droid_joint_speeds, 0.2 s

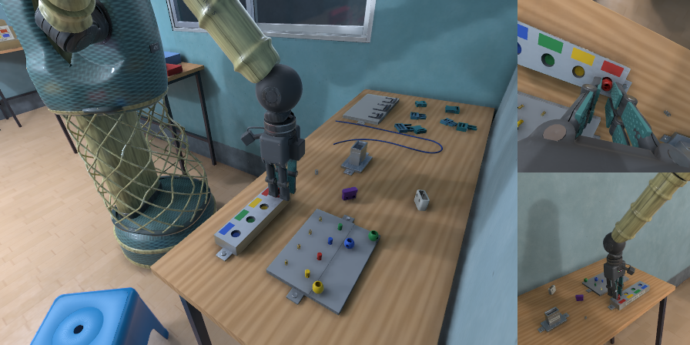R joints 129 26 -4 89 -21 -38 11, 779 -503 55, 0 0 -100, 30 96 0, 18. Torso joints 589. Camera 888 -1018 465, -25 78 -57, 96 25 -7

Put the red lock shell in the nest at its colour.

[-0.03, 0.00, 0.00, 0.00, 0.00, 0.03, 0.00, 0.87, 0.000]
